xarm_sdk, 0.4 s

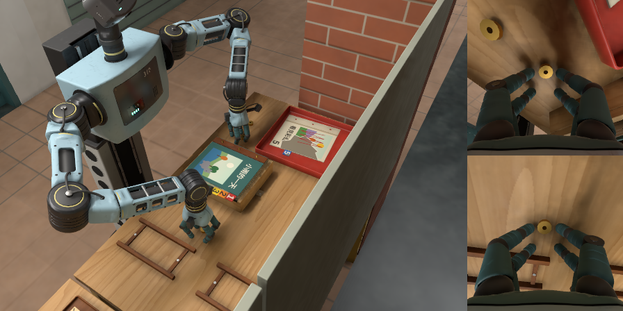R 430 -189 19, 0 0 -100, 99 13 0, 31, tips 19 -23 131, 19 23 131, -19 23 131, -19 -23 131. L 320 234 19, 0 -1 -100, 76 -65 0, 30, tips 18 23 131, 19 -23 131, -19 -23 132, -19 23 131. Base. Camera 901 -709 1048, -38 59 -71, 86 50 -5
right.set_servo_cartesian([430.2, -189.4, 19.1, -179.9, 0.2, 97.5])
right.set_gripper_position(232)
right.move_thumb(18.6, -23.4, 131.5)
right.move_index(18.6, 23.3, 131.4)
right.move_middle(-18.6, 22.9, 131.0)
right.move_ring(-18.6, -23.3, 131.3)
left.set_servo_cartesian([319.6, 233.9, 19.2, 179.9, 0.4, 49.7])
left.set_gripper_position(231)
left.move_thumb(18.5, 23.4, 130.7)
left.move_index(18.6, -23.2, 131.0)
left.move_middle(-18.6, -23.2, 131.5)
left.move_ring(-18.6, 23.1, 131.0)
base.move(0.0, 0.0, 0.0)

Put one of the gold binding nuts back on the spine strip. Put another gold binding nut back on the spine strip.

right.set_servo_cartesian([430.1, -189.4, 14.7, -180.0, 0.2, 97.5])
right.set_gripper_position(161)
right.move_thumb(18.6, -18.3, 130.0)
right.move_index(18.6, 16.7, 129.9)
right.move_middle(-18.6, 17.4, 129.5)
right.move_ring(-18.6, -16.7, 129.9)
left.set_servo_cartesian([319.5, 233.7, 15.0, 179.7, 0.1, 49.7])
left.set_gripper_position(70)
left.move_thumb(18.5, 12.4, 130.7)
left.move_index(18.6, -12.2, 131.0)
left.move_middle(-18.6, -17.2, 130.5)
left.move_ring(-18.6, 12.1, 131.0)
